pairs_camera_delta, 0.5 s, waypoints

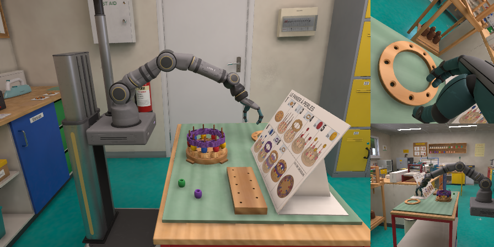R 319 -12 1192, 3 95 32, 87 14 -47, 44, tips 12 11 104, 20 67 105, 6 68 105. Base. Camera 495, -3 -94 -33

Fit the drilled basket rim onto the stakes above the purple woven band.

position x=+20 y=+48 z=+26 rotation rx=+0.6 ry=-5.9 rz=-2.3 grip=+1 thumb thumb_x=+0 thumb_y=+0 thumb_z=+0 index index_x=+0 index_y=+0 index_z=+0 middle middle_x=+0 middle_y=+1 middle_z=+0 | base forward=+0 left=+0 turn_left=+0.0
